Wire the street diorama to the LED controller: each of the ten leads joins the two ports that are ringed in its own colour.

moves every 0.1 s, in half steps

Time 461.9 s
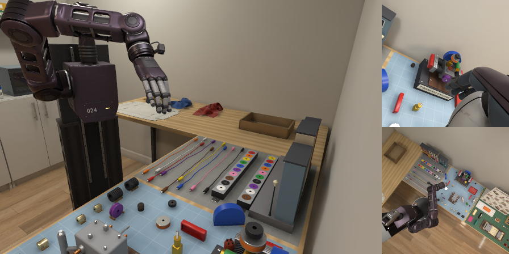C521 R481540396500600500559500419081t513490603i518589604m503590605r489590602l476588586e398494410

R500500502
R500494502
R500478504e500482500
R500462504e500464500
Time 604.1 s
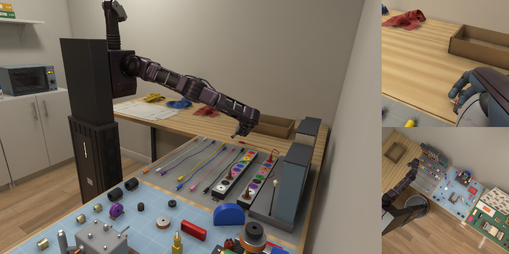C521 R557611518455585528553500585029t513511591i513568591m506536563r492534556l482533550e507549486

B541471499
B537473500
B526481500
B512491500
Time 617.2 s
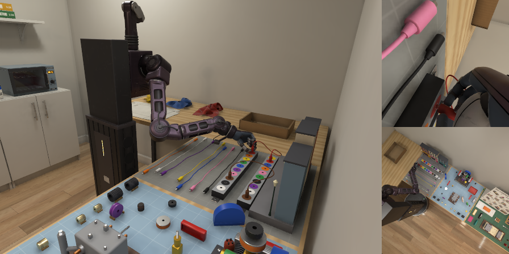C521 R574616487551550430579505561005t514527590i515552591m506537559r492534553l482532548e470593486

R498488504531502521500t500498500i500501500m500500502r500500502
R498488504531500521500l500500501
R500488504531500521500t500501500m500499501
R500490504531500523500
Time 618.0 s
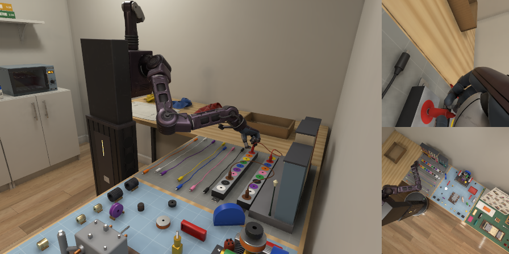C521 R573613488528588461579502561008t515525590i515554591m506537562r492534556l482533550e480578474

R500492502529500521500
R500492502529500521500
R500494502523500517500
R500496502514500510500
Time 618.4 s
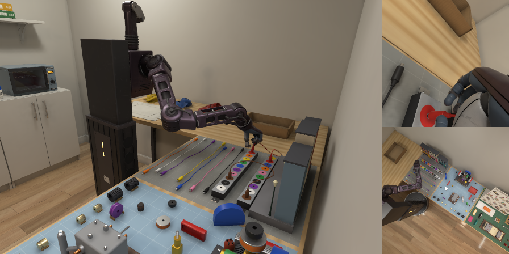C521 R573612489513598483579500562008t515525590i515554591m506537562r492534556l482533550e485574473

R500498502506500504500
hold
hold
R502498500
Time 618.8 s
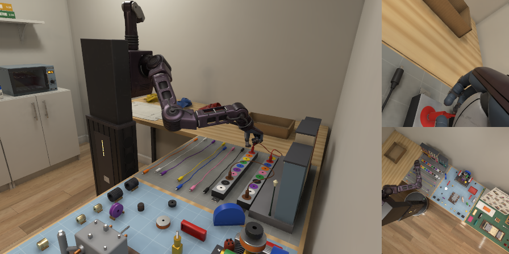C521 R573612489511598486579500562008t515525590i515554591m506537562r492534556l482533550e485574473

R504498496m499500500
R506498494
R504500496
R502500498
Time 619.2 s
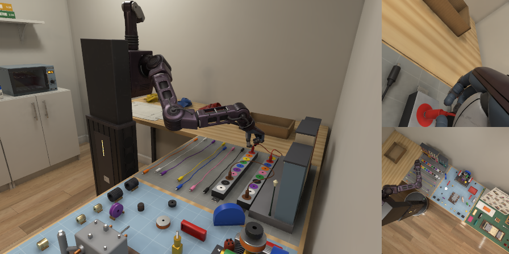C521 R574612488511598486579500562008t515525590i515554591m505537562r492534556l482533550e486574473

hold
hold
hold
Rt500504500i500495500
R500498502
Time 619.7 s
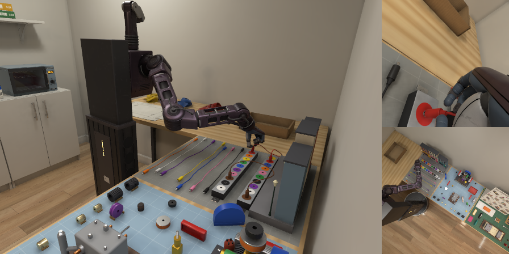C521 R574612487511598486579500562005t515527590i515552592m505536562r492534556l482533550e486574473

Ri500495500
Ri501495500
Ri501495500
Rt500502500i501495500
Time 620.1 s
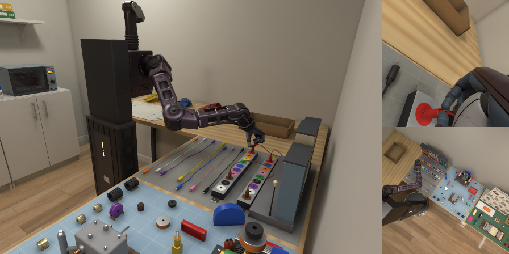C521 R574612487511598486579500562000t515529590i516546592m505536562r492534556l482533550e486574473

Rt500503500i500495499
Rt500504500i500497499
Rt500501499
Rt501505498i501494497m501500498r500500498l500500499
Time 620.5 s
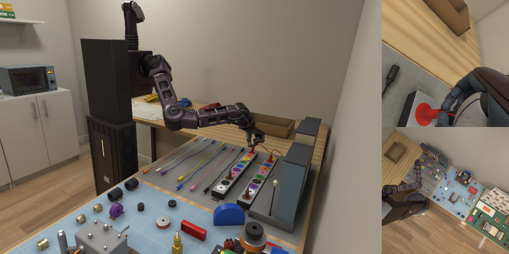C521 R574612487511598486579500562000t514530591i516545592m505536562r492534556l482533550e486574473

Rt501507496i502491495m501500497l501500498
Rt501508496r500500497
Rm500500497l501500498
Rr500500498l500500498
Rm500500497r500500498l500500498
Rr500500498l500500498
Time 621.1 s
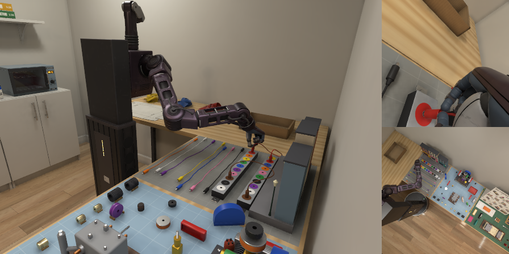C521 R574611487511598486579500562000t515530591i516545592m506536557r492534551l482533546e486574473

hold
Rm500500497r500500498l500501498
hold
R498502504
R498506506m500501499r500501498l500501499
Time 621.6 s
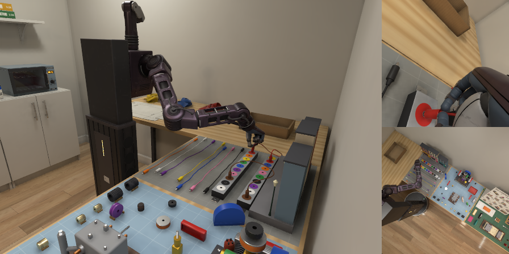C521 R574611488511598486579500562000t514530591i516545592m506536554r492533549l482534544e486574473

R498512508
R500518506
R500524504
R502528502
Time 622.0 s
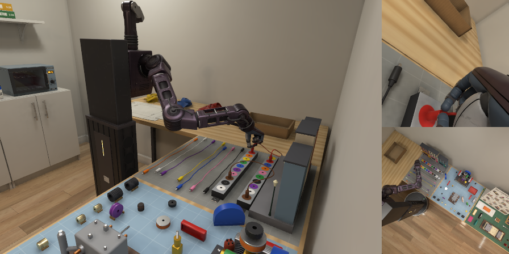C521 R574613489512598486579500562000t514529590i516545591m506537553r492534548l482534543e486574474

R502526502r500501499l500501499
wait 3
R502522498
hold
R502524498
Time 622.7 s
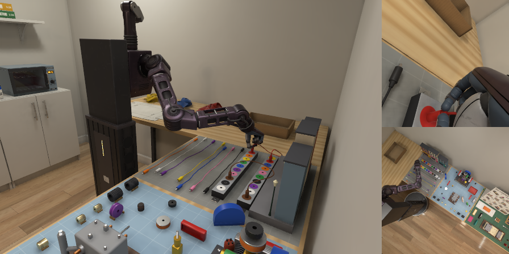C521 R574614489512598486579499562000t514528589i516544590m506537553r492535547l482535542e487575474

R504524498
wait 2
R502512498t501509498i501494498l500500501
R502502498t501505500i500501500m500499504r500499501l501499503
R504496498t501499501i499507501m500498507r500499505l501498506
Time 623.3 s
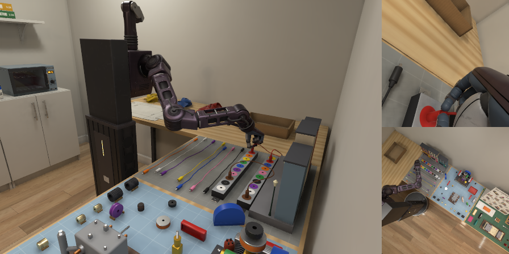C521 R574613489511598486579500562000t514528590i516544591m506537554r492535547l482535543e487574474

R504488498t500497501i498510501m500500505r500499508l501498506
R504476494t499495501m499500506
R504464492m499501505l500499502
R490450498t500499500i500501500m500500503
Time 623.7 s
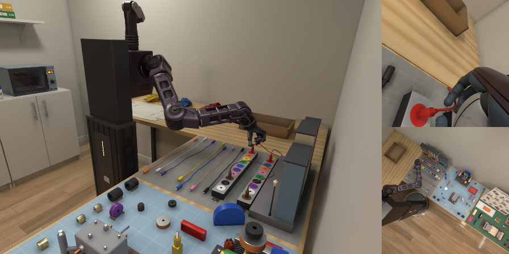C521 R575609487511598486579500562008t514525591i515554592m505536562r492534555l482533549e488572473

R478440505l500500501
R474448507
R482464505
R490484504
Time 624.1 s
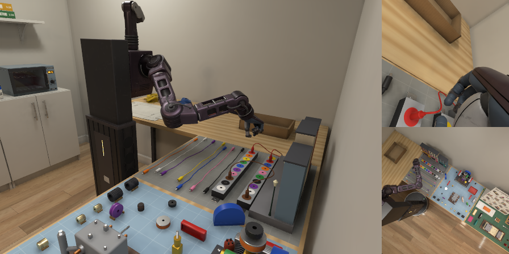C521 R571599488511598486579500562008t514525590i515554592m506536563r492534555l482533550e485570470

R498496504
hold
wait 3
R500498500
R504488490496504492500e500514508
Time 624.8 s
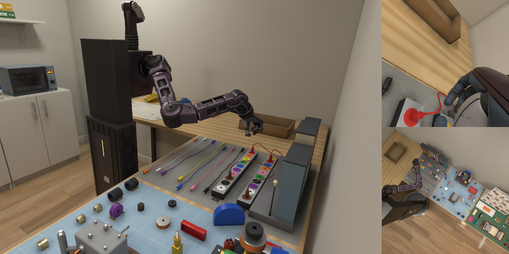C521 R571598488511598486579500562008t514525590i515554592m506536563r492534555l482533550e485569470

R513472470491508480500e494528514
R518454443485514468500e489540522
R515440412479524459500e487550532
R496434380471536455500e483564545
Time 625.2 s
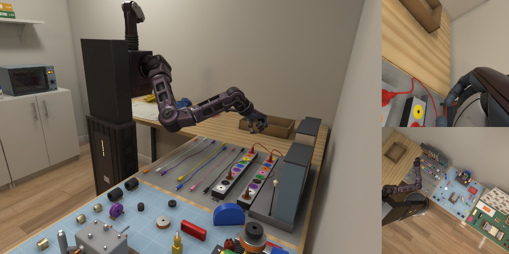C521 R574591478526594477583491556008t514525590i515554592m506536563r492534555l482533550e483577474

R463442351465550457500e482574559
R423458334467564463500e486578574
R381488330475576471500e495578590
R343530345482582485500e503572602
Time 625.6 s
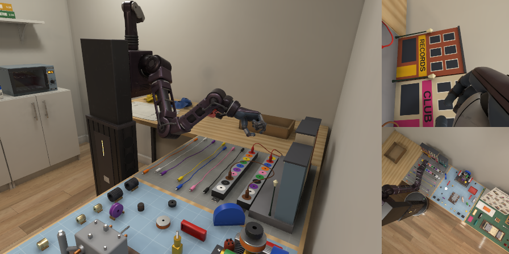C521 R560580440533575442594472518008t514525590i515554592m506536563r492534555l482533550e480593489

R314574378492582504500e509562608
R300608424501576518500e511550608
R303626470507568528500e513540606
R326620507511556532500e513528594
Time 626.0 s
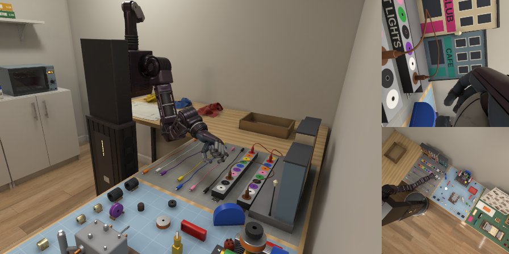C521 R518600422492575434593481467008t514525590i515554592m506536563r492534555l482533550e482604511

R359602528515544530500e514516576
R403572531513528522500e512508552
R445540522508516514500e509502530
hold
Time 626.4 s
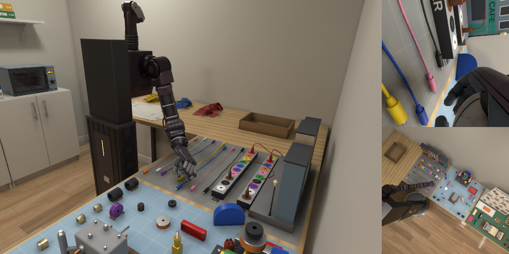C521 R495617427466577446584499446008t514525590i515554592m506536563r492534555l482533550e483606523

hold
hold
hold
R500506500
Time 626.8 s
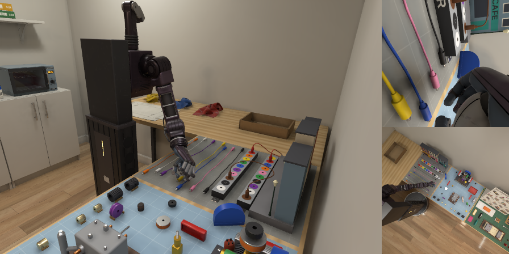C521 R495617428465577446584500446008t514525590i515554592m506536563r492534555l482533550e484606523

R498514500
R496522498
R496530498
R496530500500498500500
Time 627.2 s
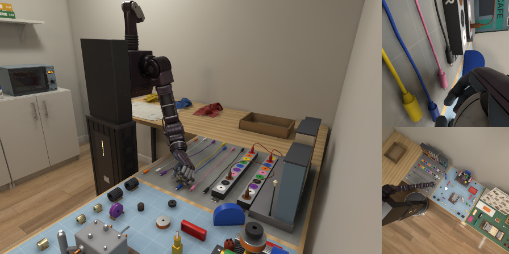C521 R494622427465577446584500446008t514525590i515554592m506536563r492534555l482533550e482607524

R496524502
R496514504
R496508504
hold
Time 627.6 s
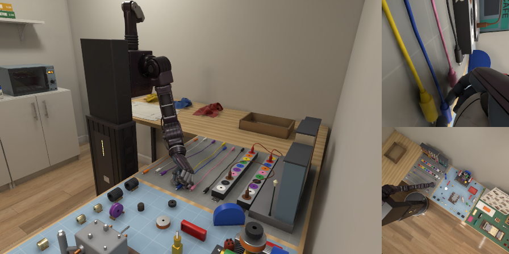C521 R494625427466577446584500446008t514525590i515555591m506536563r492534555l482533550e480607525

hold
R498504500
R500502496t501499501
R502504494
R502504492t501499501
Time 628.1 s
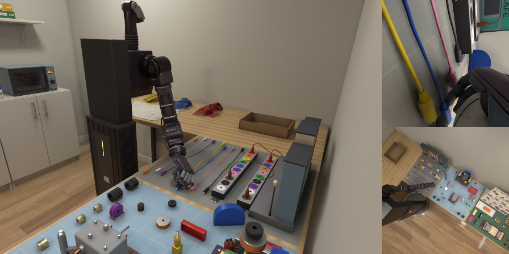C521 R494625426466577446584500446008t514525590i515553591m506536563r492534555l482533550e481607524

R502504494
R500506496
Ri499502501
Ri499502502
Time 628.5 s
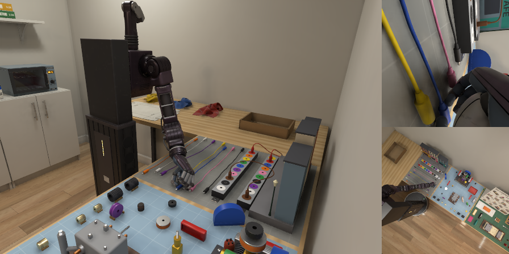C521 R494625425466577446584500446008t514524590i515553591m506536563r492534555l482533550e481607523

hold
Rt502499502
Ri499503502
hold
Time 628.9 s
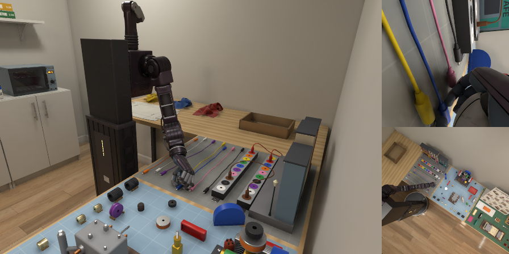C521 R494625425466577446584500446008t514524590i515553591m506536563r492534555l482533550e481607523

Rt502500502
Rt502502502i500500502
Rt501504501i501496501
Ri501495500
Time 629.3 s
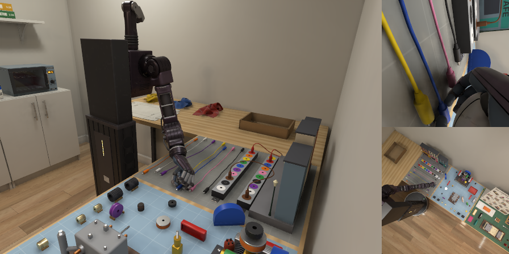C521 R494625425466577446584500446007t514526591i515553592m506536563r492534555l482533550e481607523

Ri501494500
Rt500503500i500495500
Ri500495500
Rt501501498i501497498m500500499l500500499
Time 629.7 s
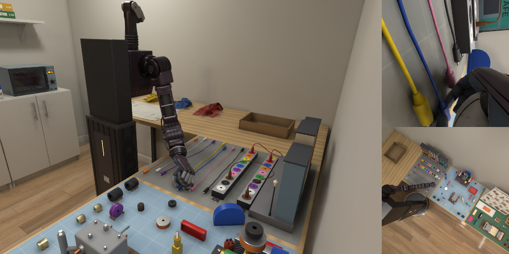C521 R495625425466577446584499446003t514528591i515550592m506536563r492534555l482533550e481607523

Rt501504496i501494496m500500498r500500498l500500498
Rt502508495i502491495m500500497
R498504504m500500497r500500498l501500498
R498502506t501508497i502491496m500500497r500500498l501500498
